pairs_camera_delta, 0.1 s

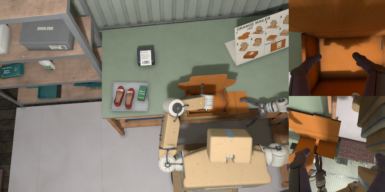R 638 101 1796, -78 20 59, 12 98 -17, 126, tips 0 -72 146, 0 94 133. L 359 17 1823, 6 -2 100, 100 -7 -7, 74, tips 0 45 146, 0 -45 147. Base. Camera 2620, -9 -32 -94

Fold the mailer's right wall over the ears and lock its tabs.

R: position x=+2 y=+5 z=+4 rotation rx=+8.4 ry=+0.2 rz=-4.6 thumb thumb_x=+0 thumb_y=+1 thumb_z=+0 index index_x=+0 index_y=-10 index_z=+7 | L: position x=+17 y=+10 z=+42 rotation rx=+0.1 ry=+0.3 rz=-0.1 grip=+1 thumb thumb_x=+0 thumb_y=+0 thumb_z=+0 index index_x=+0 index_y=+0 index_z=+0 | base forward=+0 left=+0 turn_left=+0.0
